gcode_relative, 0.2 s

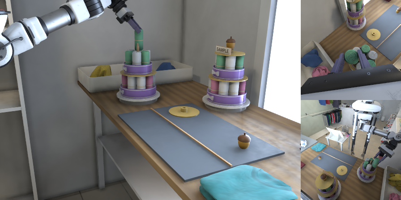R 925 165 335, 44 -49 -75, -74 -67 1, 41. Base. Camera 33 -964 449, 62 72 -31, 76 -65 0

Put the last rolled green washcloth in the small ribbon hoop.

G91 G1 X0.0 Y0.3 Z-21.2 A0.0 B0.0 C0.0 S29.9
